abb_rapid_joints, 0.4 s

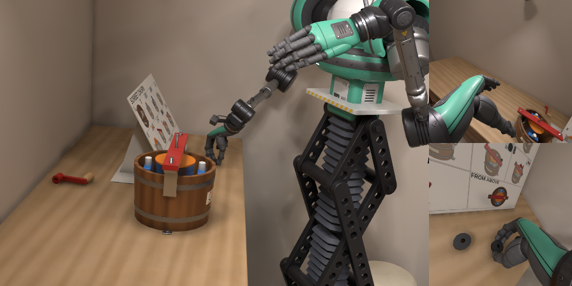R joints -2 38 -41 110 -6 -100 118, 306 -269 20, 0 0 -100, 28 -96 0, 23, tips 15 26 125, 24 64 126, 6 64 125, -10 40 62, -21 39 57. L joints 13 43 39 113 72 -88 41, 439 411 488, 36 -68 -63, -91 -42 -6, 96, tips 15 12 123, 21 -106 124, 4 -106 125, -13 -107 122, -28 -104 102. Torso joints 445. Base. Camera 1021 1459 645, -36 -89 -29, -93 35 8
T_ROB_R: MoveAbsJ [-2.1,38.3,-40.7,109.6,-5.9,-99.6,117.8], vmax, fine, tool0;
T_ROB_R: g_MoveTo 23.3;
T_ROB_R: Set_thumb [14.7,25.6,124.5];
T_ROB_R: Set_index [24.1,64.0,125.9];
T_ROB_R: Set_middle [6.2,63.8,125.2];
T_ROB_R: Set_ring [-9.6,40.2,62.4];
T_ROB_R: Set_little [-20.8,39.3,56.6];
T_ROB_L: MoveAbsJ [12.6,42.7,38.8,113.0,72.1,-88.2,41.3], vmax, fine, tool0;
T_ROB_L: g_MoveTo 96.0;
T_ROB_L: Set_thumb [15.1,12.0,123.1];
T_ROB_L: Set_index [21.1,-105.7,124.2];
T_ROB_L: Set_middle [4.0,-106.2,125.3];
T_ROB_L: Set_ring [-12.6,-106.9,121.5];
T_ROB_L: Set_little [-28.1,-104.4,102.2];
Set_torso [444.5];
Set_base [0.0,0.0,0.0];

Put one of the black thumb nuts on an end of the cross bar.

T_ROB_R: MoveAbsJ [-1.4,39.9,-40.7,113.0,-4.4,-102.0,117.3], vmax, fine, tool0;
T_ROB_R: g_MoveTo 8.8;
T_ROB_R: Set_thumb [16.8,41.2,120.6];
T_ROB_R: Set_index [22.8,55.1,122.7];
T_ROB_R: Set_middle [6.0,56.9,122.3];
T_ROB_R: Set_ring [-9.5,40.1,57.5];
T_ROB_R: Set_little [-20.5,39.3,52.9];
T_ROB_L: MoveAbsJ [12.5,42.7,38.8,113.0,72.1,-88.2,41.2], vmax, fine, tool0;
Set_base [-0.1,0.1,0.0];
